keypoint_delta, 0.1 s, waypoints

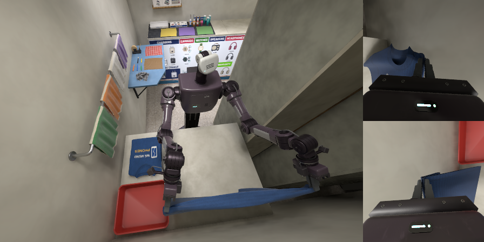R -72 652 -21, -17 61 -78, -7 78 62, 7. L 569 652 55, 34 61 -71, 7 -78 -63, 6. Base. Camera 1212, -1 85 52, 100 2 0

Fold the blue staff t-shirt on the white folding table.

R502486489499499497498506504 L501485488500506505500498499 B500500500
